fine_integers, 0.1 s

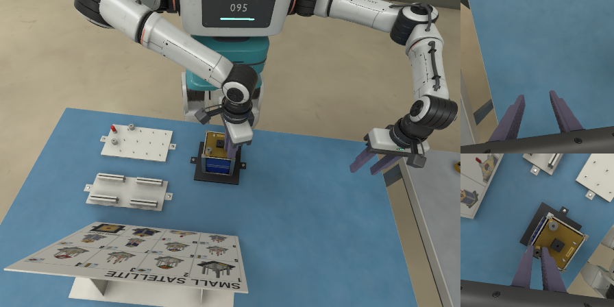R 470 -44 994, 0 0 -100, -98 -18 0, 16. L 558 350 989, 0 0 -100, -20 -98 0, 52. Base. Camera 834 -138 1603, -50 13 -86, 12 99 8
46981,-4425,99391,-24093,20145,-9,1642,55843,34981,98868,-31232,3186,55,5184,0,0,0

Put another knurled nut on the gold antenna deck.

46981,-4425,99292,-23376,20973,-9,3142,55861,34975,98860,-31234,3186,58,5184,5,-1,0
